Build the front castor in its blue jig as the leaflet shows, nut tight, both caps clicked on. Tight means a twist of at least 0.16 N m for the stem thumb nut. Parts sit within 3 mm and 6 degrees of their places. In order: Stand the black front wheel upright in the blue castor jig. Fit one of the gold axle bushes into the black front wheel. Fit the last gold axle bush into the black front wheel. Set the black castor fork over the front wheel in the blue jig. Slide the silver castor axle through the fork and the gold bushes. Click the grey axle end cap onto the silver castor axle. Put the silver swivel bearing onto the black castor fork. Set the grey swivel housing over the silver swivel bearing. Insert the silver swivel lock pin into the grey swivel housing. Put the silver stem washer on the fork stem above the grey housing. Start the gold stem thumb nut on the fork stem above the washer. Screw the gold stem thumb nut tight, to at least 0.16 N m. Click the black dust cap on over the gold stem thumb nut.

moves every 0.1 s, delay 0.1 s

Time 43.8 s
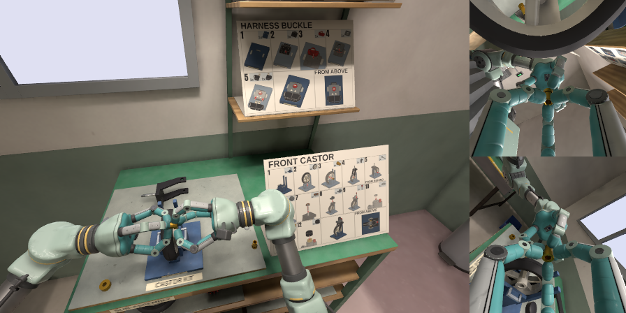C537 R466603318401509487485455588017t500484633i515508633m485508633e545639272 L464603317598500519481500598009t500513632i511495632m489495632e380621243

Rt500499500i499500500m501500500 Li493504495
Rt500501498i497498497m503498497
Rt500503497i494497495m506496495
Rt500504497
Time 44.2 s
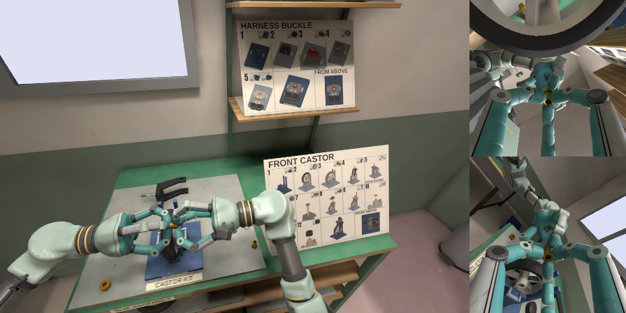C537 R466603318401509487485455588014t500485632i513507632m486508632e545639272 L464603317598500519481500598009t500513632i511495632m489495632e380621243

Rt500502499i496498498m504498498
hold
hold
Lt500496498i495503497m505503497
Lt500499499i499501499m501501499
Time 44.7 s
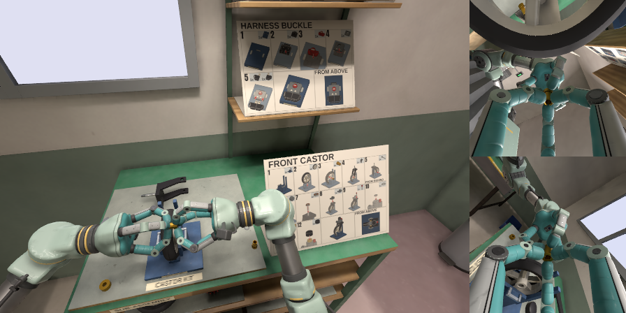C537 R466603318401509487485455588013t500485632i513507632m487507632e545639272 L464603317598500519481500598009t500513632i511495632m489495632e380621243

Lt500501500i501500500m499500500
Lt500503500i502499500m498499500
Lt500504500i503498500m497498500
Lt500505500i505497500m495497500
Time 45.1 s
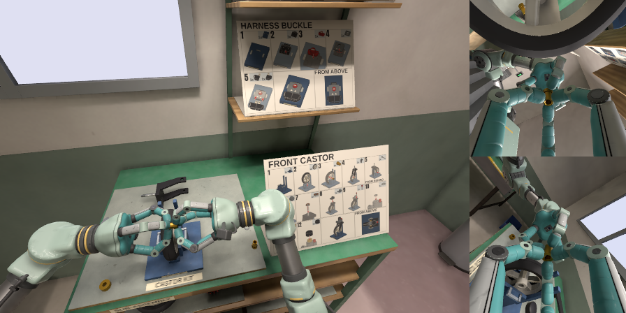C537 R466603318401509487485455588013t500485632i512507632m487507632e545639272 L464603317598500519481500598014t500516632i513493632m487493632e380621243

Rt500503499i496498498m505498498 Lt500504500i505496500m494496500
Lt500503500m496497500
Rt500503498
Ri497498498m504497497
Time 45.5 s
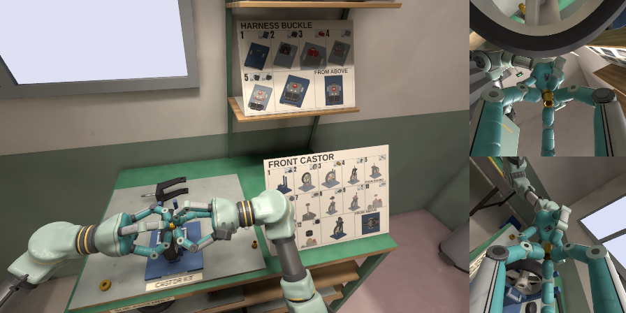C537 R466603318401509487485455588012t500486632i512507632m488507632e545639272 L464603317598500519481500598025t500521632i518490632m482490632e380621243

hold
Rm505497497
hold
hold
L499499498
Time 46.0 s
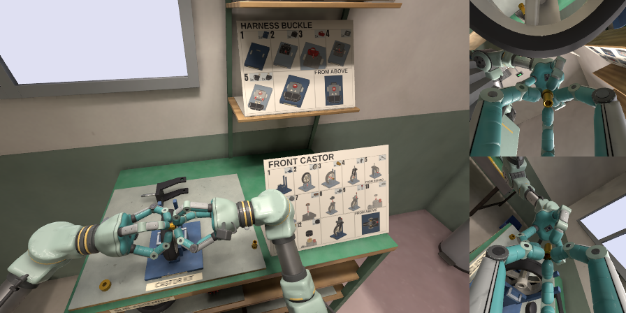C537 R466603318401509487485455588012t500486632i512506632m488507632e545639272 L464603317598500519481500598026t500521632i518490632m482490632e380621243

Rt500504498i496497497 L492499497
Rm505497496 L482498495
L470497493
R502499498503500501500m505496496 L462494493499499505500
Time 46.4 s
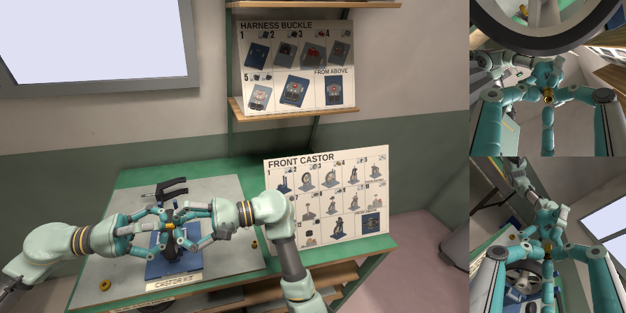C537 R466603318401509487485455588011t500486632i512506632m488507632e545639272 L460603316598500519481500598026t500521632i518490632m482490632e378619241

R505500497513499501500 L461488501497496517500
R509502496525498502500t500504497m506496496 L464483510494494530500
R512503495537497503500 L467483519492492541500
R514504494542496503500t500505497i495497497 L471486524492491544500
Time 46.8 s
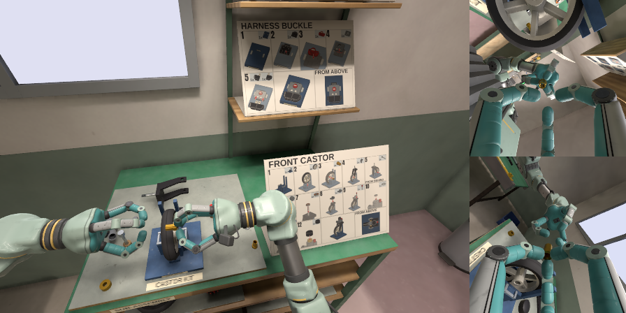C537 R468604317401510488484438577011t500486632i512506632m488507632e549639272 L448601319594524523476499597026t500521632i518490632m482490632e366600242

R513503495540496503500 L474490523493491541500e471406531
R512503495535496503500i495496497 L477493519494491535500e487435530
R510502495531497503500 L479494516494492530500e498469530
R509502495530497502500 L479495515494492529500e506494535
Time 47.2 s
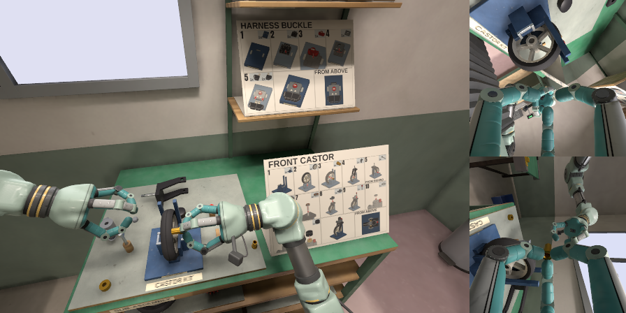C537 R472605316401512488484413546011t500486632i512506632m488507632e556639272 L440599326575561527469495595026t500521632i518490632m482490632e359576251

R509502494532497502500 L479496517494493531500e513508546
R510503495534497502500 L479496519494492533500e518511554
R512504494538496503500 L482495519494492532500e521505558
R514504494543496504500 L486495516495492530500
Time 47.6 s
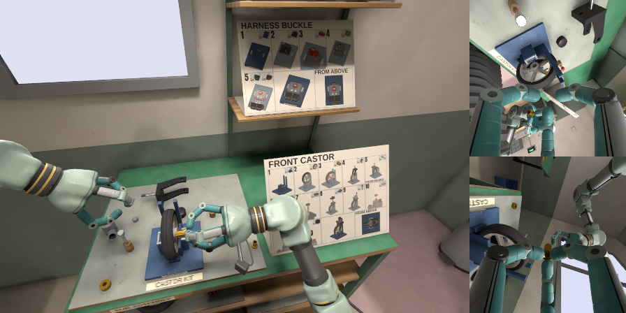C537 R474607315402514489485402512011t500486632i512506632m488506632e562639272 L433600331549583527464491593026t500521632i518490632m482489632e363578265

R515505493547495504500i496496497 L491495511496494523500
R516504492550495504500 L495496506498497515500
R515505492551495503500i495496496e525499494
R515505492551495504500e523499493 L500498499
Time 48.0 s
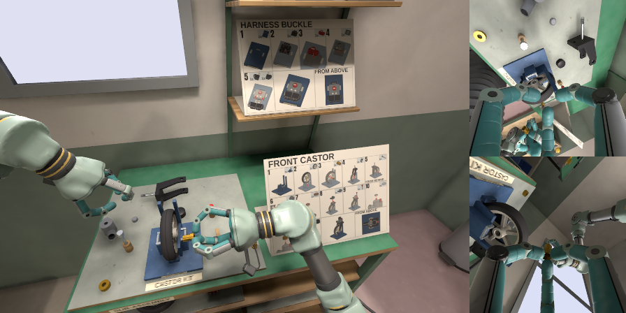C537 R478608313401515492489408462011t500486632i512506632m488506632e570639270 L429599334530592526462486592026t500521632i518490632m482490632e366576274

R514506494551495504500e522499492 L501498499500500501500
R514506495551495504500
R513507496551495503500
R512507496551495503500
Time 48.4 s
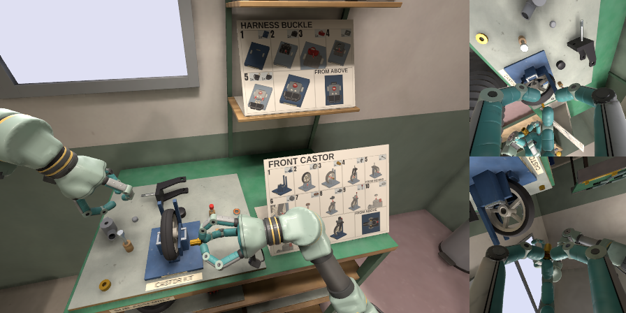C537 R482611312401515495495440420011t500486632i512506632m488506632e577639267 L430599334530592526462486592026t500521632i518490632m482490632e367576275

R510508498551495502500
R509509500551494502500
R506511502551494501500
R505513505551494501500
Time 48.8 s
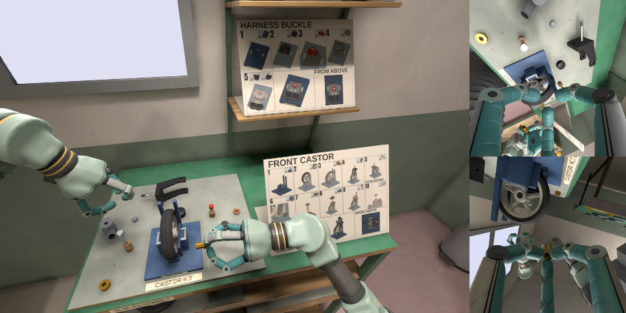C537 R485614312401516497501490401011t500486632i512506632m488506632e583638266 L430599334530592526462486592026t500521632i518490632m482490632e367576275

R503513506551494500500
R503514506551494500500e508496501
R502513507551493499500e506496502
R501512507551493499500
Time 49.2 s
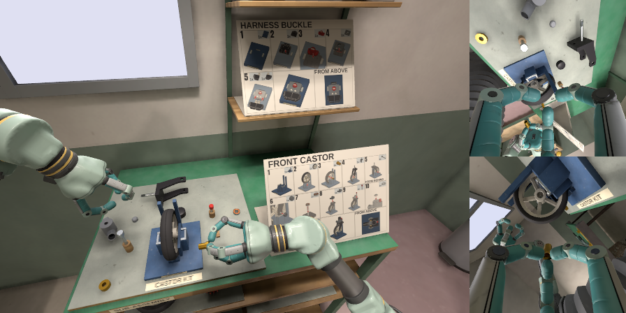C537 R485618314401517499508542410011t500486633i512506632m488506632e586636266 L430599334530592526462486592026t500521632i518490632m482490632e367576275

R499511507551492499500t500506496i496496497m505495496
R497509508551492499500
R495508508551491498500
R494507509551491497500
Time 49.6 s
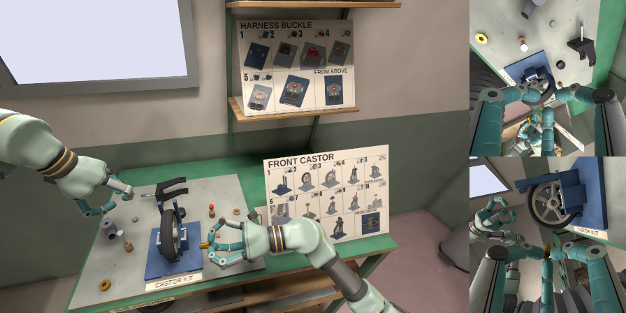C537 R485622317402518500515582445011t500486632i512506632m487506632e588635268 L430599334530592526462486592026t500521632i518490632m482490632e367576275

R492506509550490497500
R491505510550490497500
R490504510550490497500
R490504510551490497500
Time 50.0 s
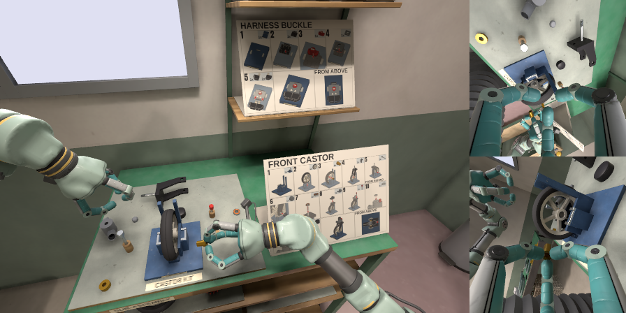C537 R482624320402522501522598495011t500486632i512505632m487506632e588632273 L430599334530592526462486592026t500521632i518490632m482490632e367576275

R490504509551490497500
R490504509551490497500
R489504509550490497500e493495512
R489504509550490497500
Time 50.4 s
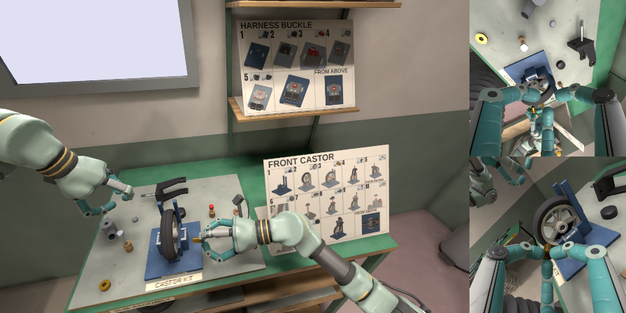C537 R478626323403524503523585548011t500486632i512505632m487506632e587630277 L430599334530592526462486592026t500521632i518490632m482490632e367576275

R489504510550490497500
R489504509550490496500
R490503510550491496500
R490504509550491496500
